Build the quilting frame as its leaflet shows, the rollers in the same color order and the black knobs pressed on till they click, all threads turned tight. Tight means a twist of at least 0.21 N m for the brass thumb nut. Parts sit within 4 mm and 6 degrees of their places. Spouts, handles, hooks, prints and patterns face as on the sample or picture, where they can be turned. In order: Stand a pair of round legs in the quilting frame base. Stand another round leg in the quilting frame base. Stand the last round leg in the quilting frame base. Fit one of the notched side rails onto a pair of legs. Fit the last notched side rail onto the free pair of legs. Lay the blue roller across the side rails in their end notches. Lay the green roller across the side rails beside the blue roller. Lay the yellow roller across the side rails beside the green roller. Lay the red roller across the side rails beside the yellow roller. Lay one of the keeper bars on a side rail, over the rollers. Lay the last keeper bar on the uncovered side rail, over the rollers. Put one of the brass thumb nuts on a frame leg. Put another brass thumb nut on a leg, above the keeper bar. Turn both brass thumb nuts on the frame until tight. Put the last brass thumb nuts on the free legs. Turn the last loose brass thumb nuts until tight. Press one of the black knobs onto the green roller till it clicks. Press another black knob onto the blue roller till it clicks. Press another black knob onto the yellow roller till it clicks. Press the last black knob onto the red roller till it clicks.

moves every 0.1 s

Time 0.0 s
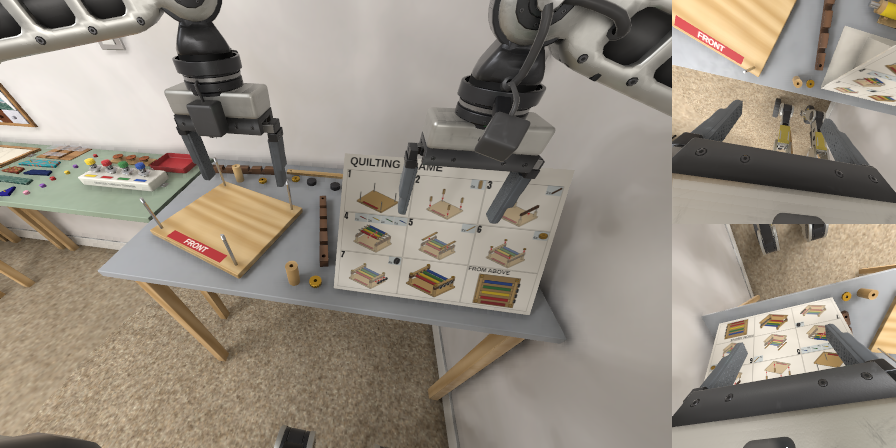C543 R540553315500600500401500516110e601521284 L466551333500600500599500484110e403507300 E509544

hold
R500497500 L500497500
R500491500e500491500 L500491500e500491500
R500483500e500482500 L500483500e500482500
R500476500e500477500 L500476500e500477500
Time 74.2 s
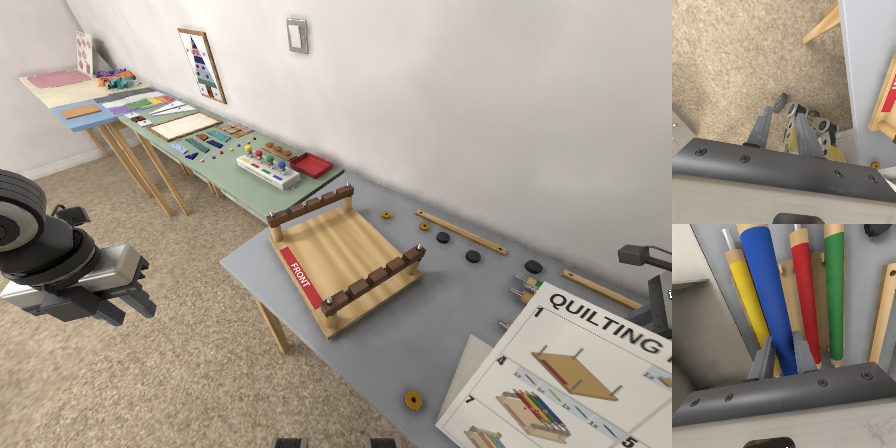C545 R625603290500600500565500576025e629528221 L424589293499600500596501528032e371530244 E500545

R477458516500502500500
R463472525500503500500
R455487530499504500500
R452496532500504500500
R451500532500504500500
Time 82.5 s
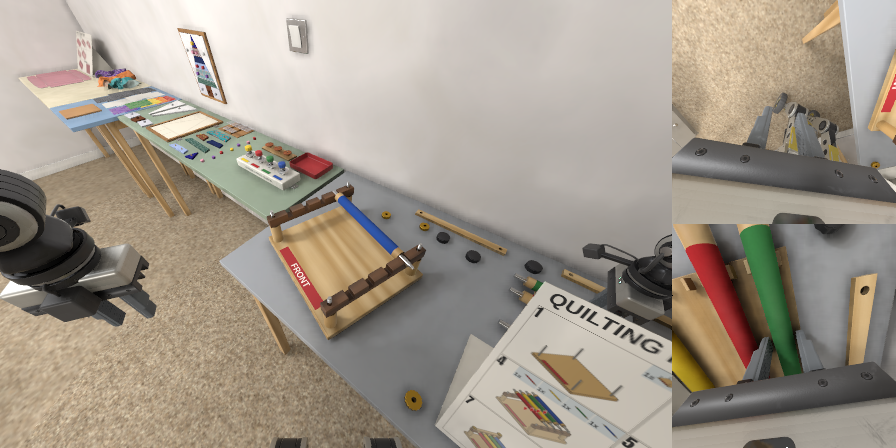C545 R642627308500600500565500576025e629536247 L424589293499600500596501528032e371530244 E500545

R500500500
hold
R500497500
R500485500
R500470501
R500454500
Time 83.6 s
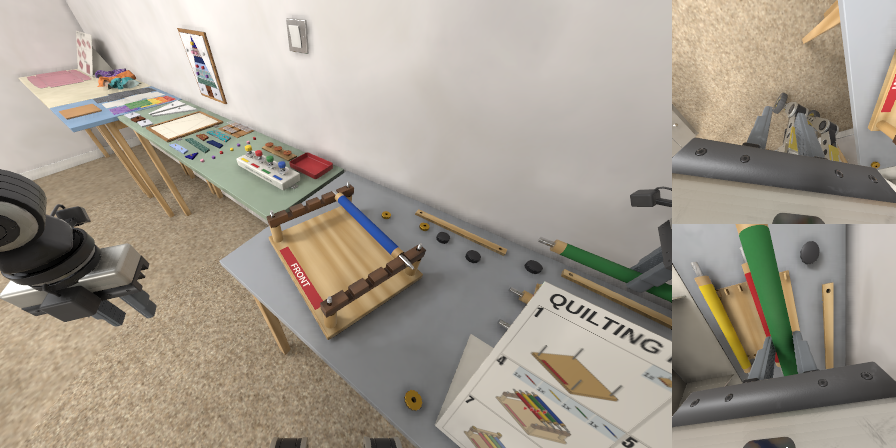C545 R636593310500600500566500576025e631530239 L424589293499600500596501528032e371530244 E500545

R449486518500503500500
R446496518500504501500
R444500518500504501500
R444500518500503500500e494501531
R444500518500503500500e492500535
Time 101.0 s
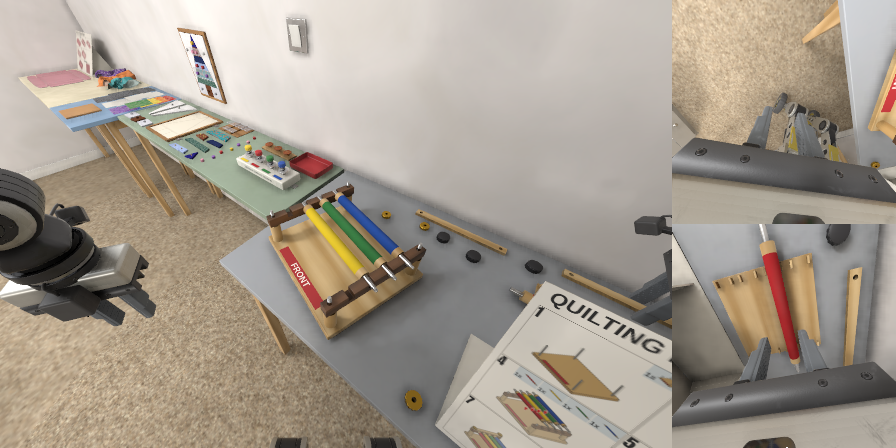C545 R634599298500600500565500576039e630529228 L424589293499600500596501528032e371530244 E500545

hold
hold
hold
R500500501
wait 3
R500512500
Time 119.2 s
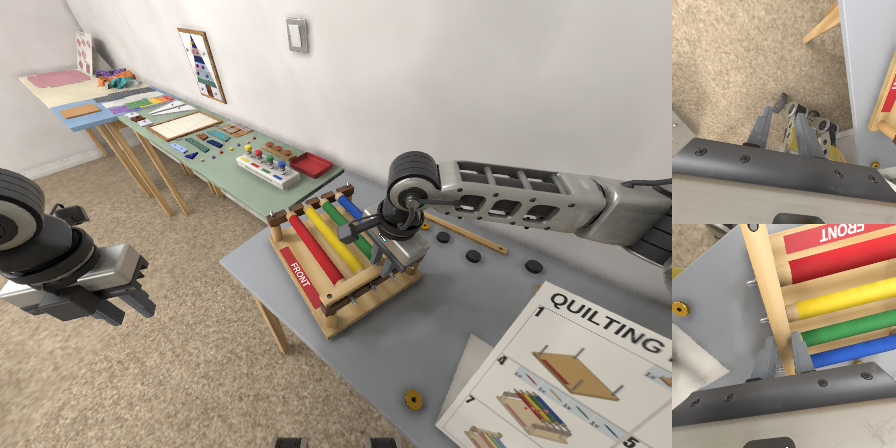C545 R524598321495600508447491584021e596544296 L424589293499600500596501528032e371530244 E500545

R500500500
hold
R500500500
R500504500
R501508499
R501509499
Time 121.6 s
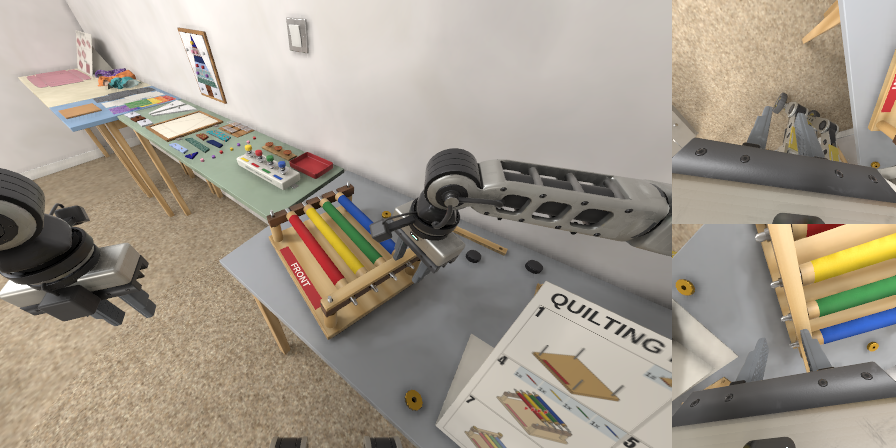C545 R540597319498600507453493588046e608542287 L424589293500600500596500528032e371530244 E500545

R561505494499506497500
R561505495499507496500
R561505495499507496500
R561506495499507497500
R561505495499507497500
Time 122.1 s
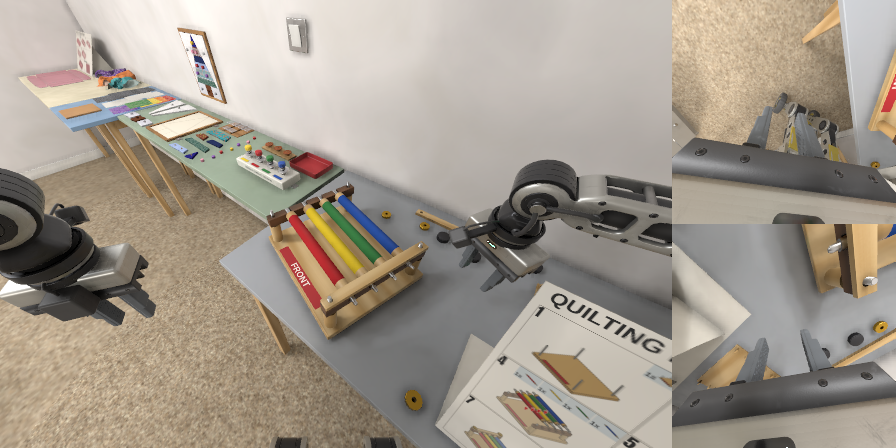C545 R573600316505600505464497593046e624538265 L424589293500600500596500528032e371530244 E500545

R561505496499506496500
R561505495499506496500
R561506494499507496500
R561505493499507496500
R561505491500507496500
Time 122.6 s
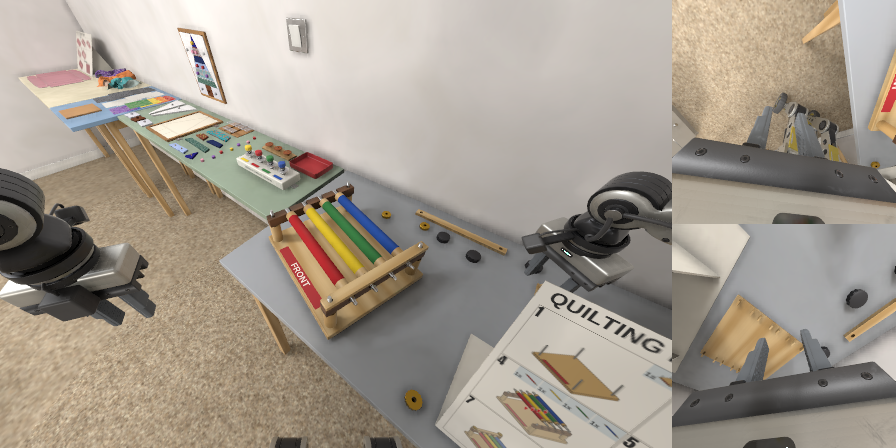C545 R607603313512599502475501597046e630534247 L424589293500600500596500528032e371530244 E500545

R560505489500507496500
R559506486500507496500
R559506484500507496500
R558505482500508495500
R557505480500508495500
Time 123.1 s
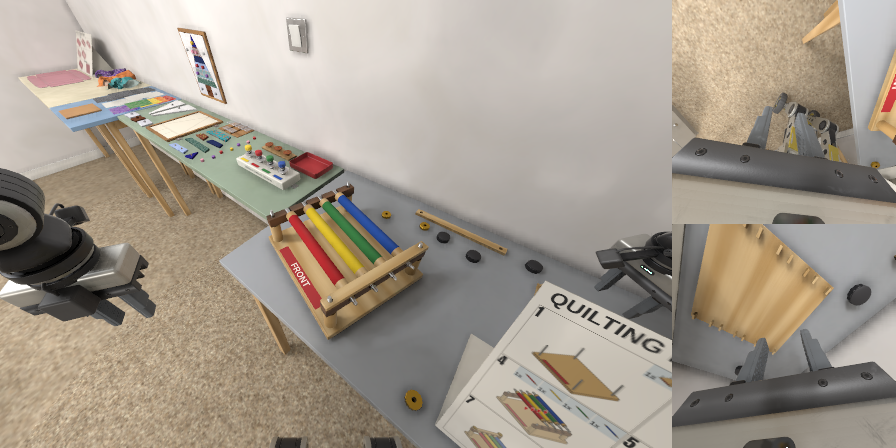C545 R639606304519598500489502599046e631530236 L424589293500600500596500528032e371530244 E500545

R557506478500508496500
R557506477500507496500
R557506477500507495500
R557506478501507495500
R557506478501508495500
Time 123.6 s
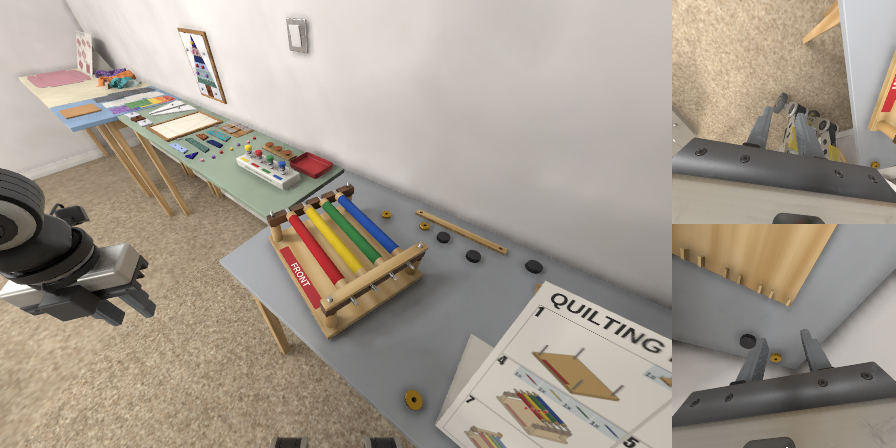C545 R670609292526596497503502600046e631528232 L424589293500600500596500528032e371530244 E500545

R557505478501508495500
R556505478501507495500
R550507480501506496500
R537512485500505497500
R522513492500503498500
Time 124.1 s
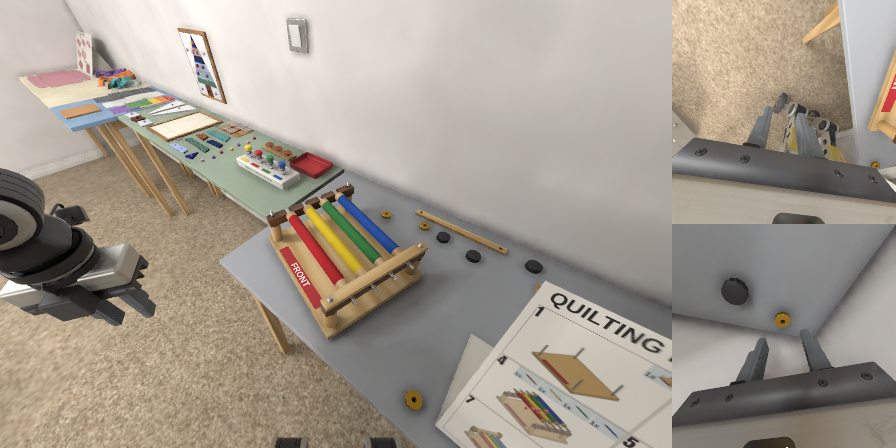C545 R697613280533594494516501599046e631532239 L424589293500600500596500528032e371530244 E500545

R509507498
hold
R500500500
hold
hold
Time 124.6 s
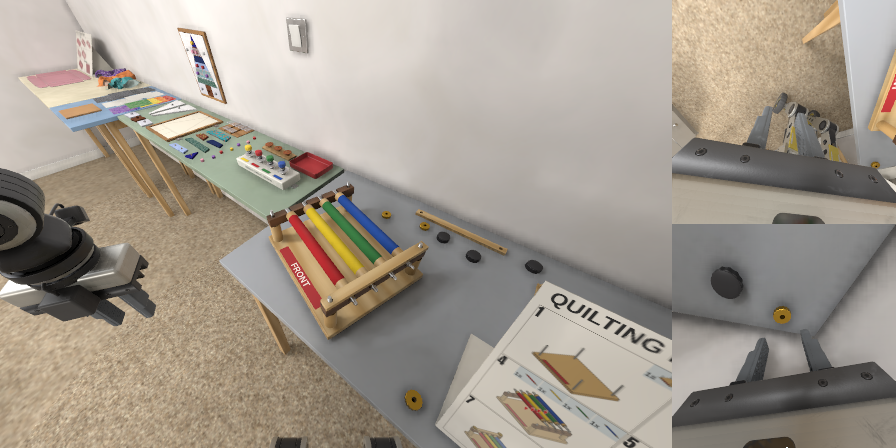C545 R700615280534594494517500599046e630534241 L424589293499600500596501528032e371530244 E500545

hold
hold
R499501500
hold
hold
R500514501
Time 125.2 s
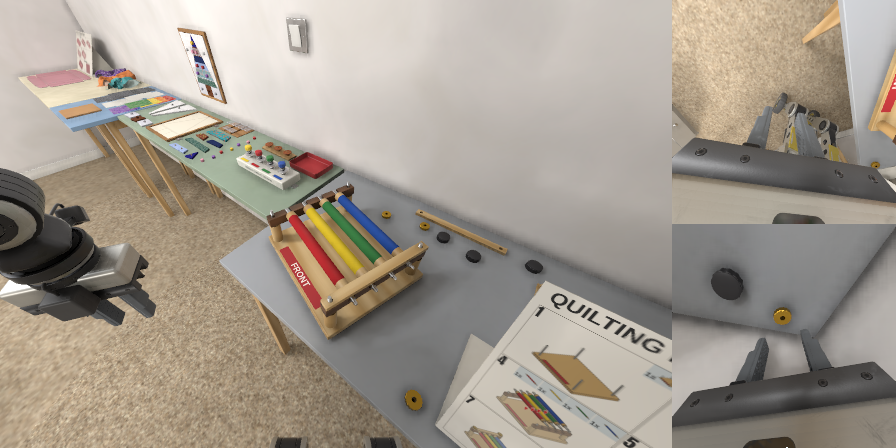C545 R699616280534594494517500599046e630534241 L424589293499600500596500528032e371530244 E500545

R500529501
R500531501500500499500
R501523500
R500512500
R500504500
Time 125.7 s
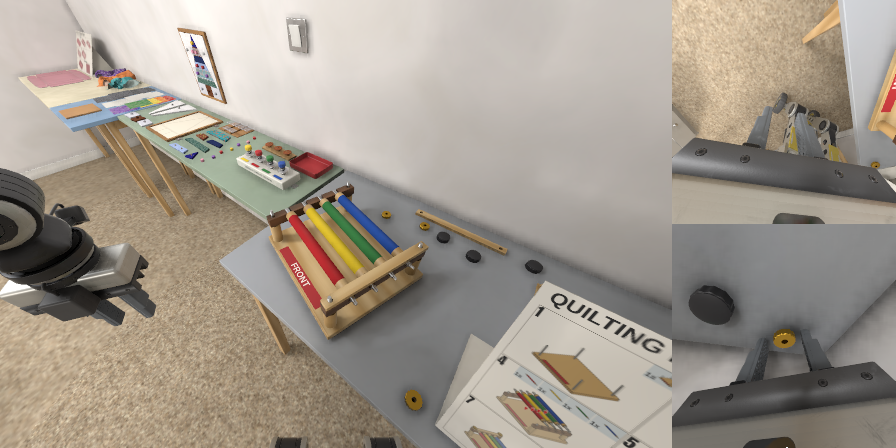C545 R699628280534594494517500599046e629541247 L424589293499600500596500528032e371530244 E500545

hold
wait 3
R501500501
hold
hold
hold
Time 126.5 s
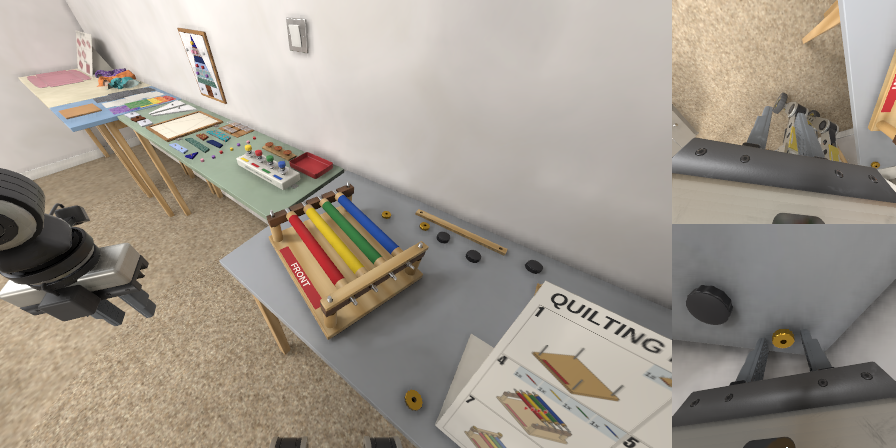C545 R700628280534594494517500599046e629542247 L424589293499600500596501528032e371530244 E500545

R500499500500500500460
R500500500500500500460
R500500500500500500471
hold
R498492500
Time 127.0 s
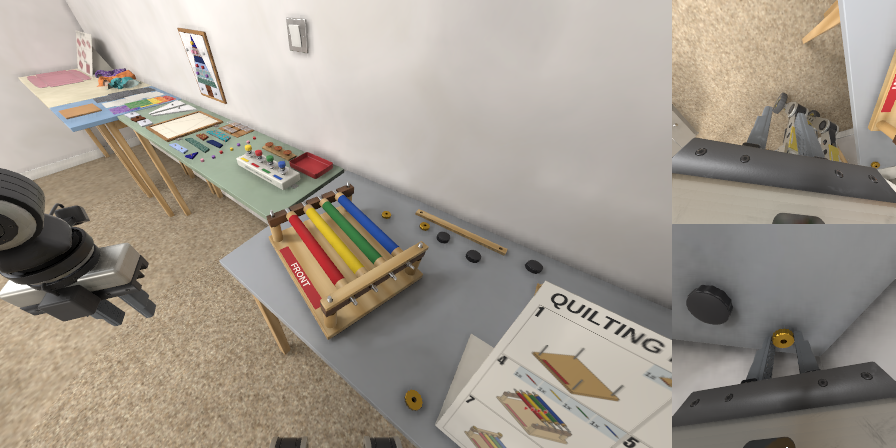C545 R699627280534594494517500599028e629542247 L424589293499600500596501528032e371530244 E500545

R494478502
R482471506501500501500
R462477513501500503500
R448484518500500503500
R443486520500500503500
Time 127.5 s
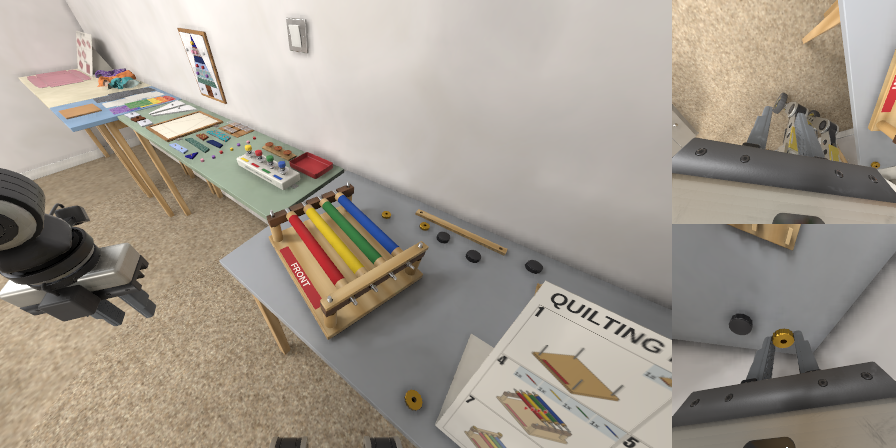C545 R682616286532595495517500599028e631531236 L424589293499600500596501528032e371530244 E500545

R442487521500500503500
R442487521500500503500
R442487521501500503500
R442487520501500504500
R441487520500500504500
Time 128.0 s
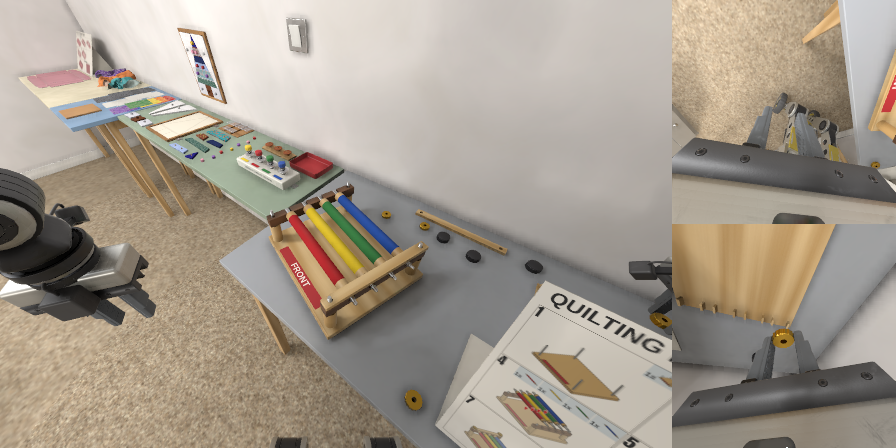C545 R651608298527596496517499599028e631528233 L424589293499600500596501528032e371530244 E500545

R441487521500500503500
R442487521500500503500
R443487521500500504500
R443486520500500503500
R442486520500500503500
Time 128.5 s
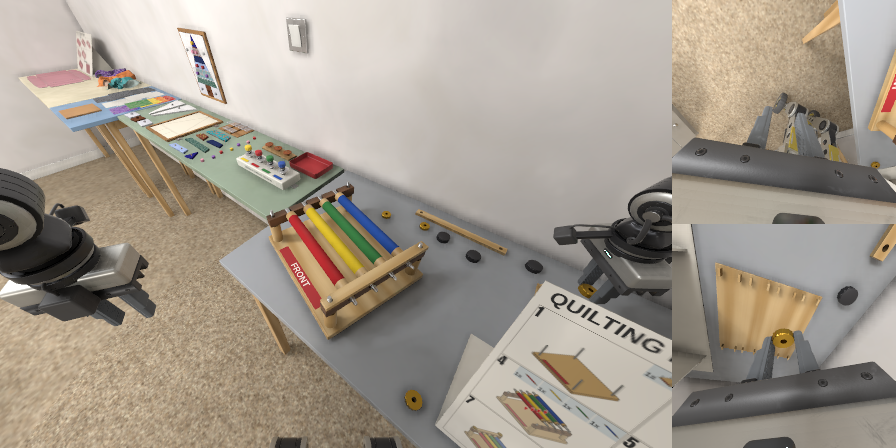C545 R620601309522597496517500599028e630533242 L424589293499600500596501528032e371530244 E500545

R442487520501500503500e494510533
R442487520501500503500
R443486521500500503500
R443487520500500503500
R442486521500500503500
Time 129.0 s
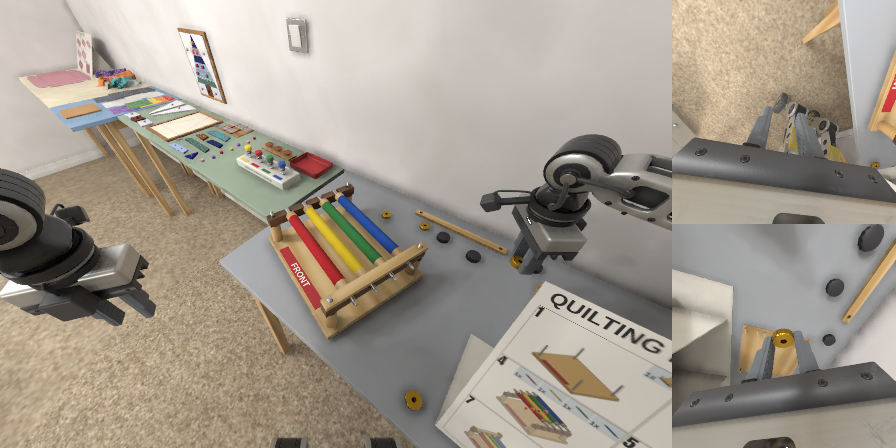C545 R589593320517599497517500599028e625539263 L424589293499600500596501528032e371530244 E500545

R442486520500500503500
R443486520501500503500
R443487520501500503500
R442486520501500503500e466493541
R442486520501500503500e464488538
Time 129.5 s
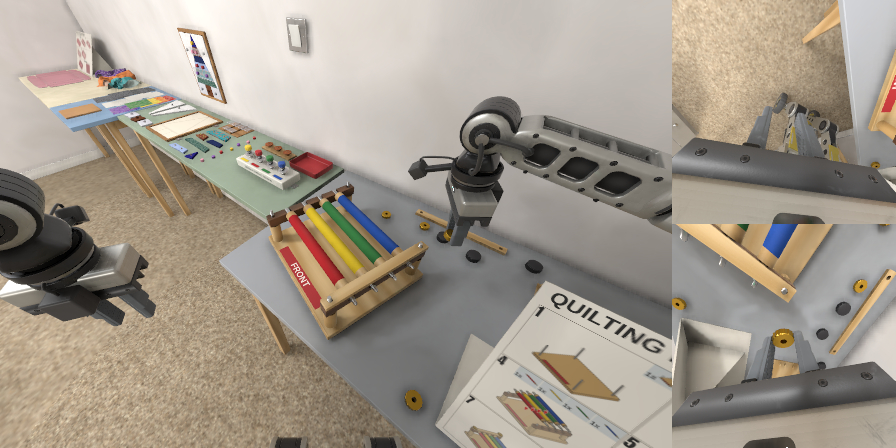C545 R557586332512599498517500599028e609541286 L424589293499600500596501528032e371530244 E500545

R443486521501500503500e461485535
R443487521500500503500e459484531
R443486521501500503500e455488528
R442486520501499503500e452492524
R442486520501500503500e450491520
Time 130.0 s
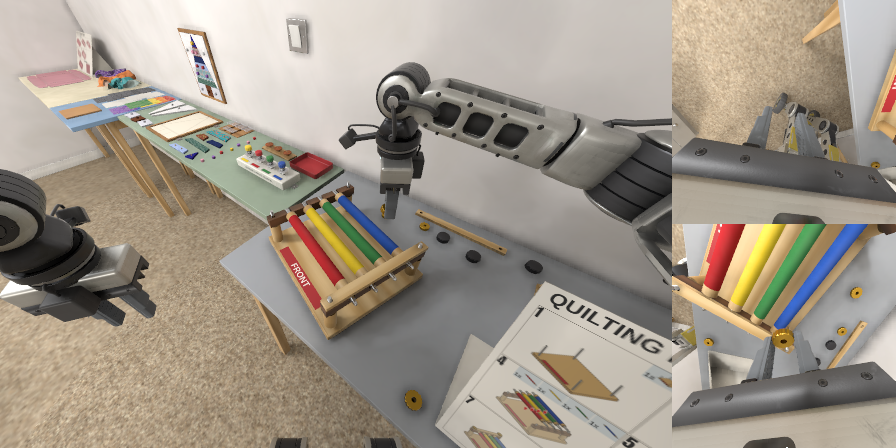C545 R526579343507600499517500599028e585534303 L424589293499600500596501528032e371530244 E500545

R443486520501500503500
R443486520501500503500
R444486520501500504500
R449487518
R458489515501500502500
